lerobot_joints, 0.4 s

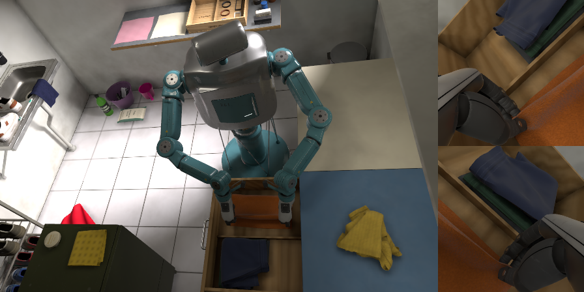R joints 78 16 -81 73 43 -75 69, 612 -72 735, -20 3 -98, 97 -14 -20, 0, tips 14 40 123, 21 56 125, 4 55 125. L joints 83 25 -86 68 58 -59 41, 644 153 736, -20 3 -98, -97 14 20, 0, tips 20 -41 123, 21 -57 125, 4 -56 124. Torso joints 206. Base. Camera 1227 186 2121, -58 -18 -79, 2 97 -24
{"right_j1.pos": 78.4, "right_j2.pos": 15.5, "right_j3.pos": -81.3, "right_j4.pos": 72.7, "right_j5.pos": 43.4, "right_j6.pos": -74.6, "right_j7.pos": 68.9, "right_grip.pos": 0, "right_thumb_x.pos": 14.1, "right_thumb_y.pos": 40.2, "right_thumb_z.pos": 123.0, "right_index_x.pos": 21.4, "right_index_y.pos": 55.5, "right_index_z.pos": 124.6, "right_middle_x.pos": 3.5, "right_middle_y.pos": 55.4, "right_middle_z.pos": 124.7, "left_j1.pos": 82.7, "left_j2.pos": 25.5, "left_j3.pos": -85.7, "left_j4.pos": 68.1, "left_j5.pos": 58.3, "left_j6.pos": -59.2, "left_j7.pos": 41.1, "left_grip.pos": 0, "left_thumb_x.pos": 19.5, "left_thumb_y.pos": -40.9, "left_thumb_z.pos": 123.4, "left_index_x.pos": 20.7, "left_index_y.pos": -56.7, "left_index_z.pos": 125.3, "left_middle_x.pos": 4.2, "left_middle_y.pos": -55.5, "left_middle_z.pos": 124.4, "t1.pos": 205.8, "forward.pos": 0.0, "left.pos": 0.0, "turn_left.pos": 0.0}

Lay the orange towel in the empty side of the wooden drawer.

{"right_j1.pos": 77.8, "right_j2.pos": 12.3, "right_j3.pos": -80.8, "right_j4.pos": 63.5, "right_j5.pos": 44.4, "right_j6.pos": -70.2, "right_j7.pos": 64.4, "right_grip.pos": 0, "right_thumb_x.pos": 17.6, "right_thumb_y.pos": 57.2, "right_thumb_z.pos": 116.0, "right_index_x.pos": 19.8, "right_index_y.pos": 44.1, "right_index_z.pos": 119.9, "right_middle_x.pos": 4.0, "right_middle_y.pos": 50.1, "right_middle_z.pos": 122.3, "left_j1.pos": 81.8, "left_j2.pos": 19.9, "left_j3.pos": -85.0, "left_j4.pos": 56.4, "left_j5.pos": 60.5, "left_j6.pos": -56.0, "left_j7.pos": 34.4, "left_grip.pos": 0, "left_thumb_x.pos": 17.4, "left_thumb_y.pos": -57.3, "left_thumb_z.pos": 116.7, "left_index_x.pos": 20.3, "left_index_y.pos": -44.1, "left_index_z.pos": 119.8, "left_middle_x.pos": 4.1, "left_middle_y.pos": -50.5, "left_middle_z.pos": 121.8, "t1.pos": 205.8, "forward.pos": 0.0, "left.pos": -0.1, "turn_left.pos": 0.0}
